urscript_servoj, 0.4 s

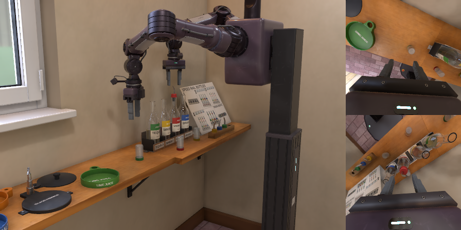R joints 121 13 -115 95 -70 28 21, 479 -25 313, 0 0 -100, 52 85 0, 48. L joints 121 70 -132 109 -75 5 -39, 424 368 212, 0 0 -100, 26 -97 0, 54. Torso joints 800. Base. Camera -502 1476 496, 54 -82 -19, -84 -55 0
servoj([2.1094, 0.2224, -2.0045, 1.6515, -1.2271, 0.4902, 0.3747]) # right
rq_move(144) # right
servoj([2.1201, 1.2233, -2.3095, 1.9104, -1.3032, 0.0959, -0.6730]) # left
rq_move(131) # left
set_torso([0.800])
set_base([0.000, 0.000, 0.0000])

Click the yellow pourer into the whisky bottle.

servoj([2.2447, 0.3196, -2.0317, 1.7896, -1.2089, 0.5670, 0.7719]) # right
servoj([2.1174, 1.2170, -2.3088, 1.9069, -1.3009, 0.0980, -0.6706]) # left
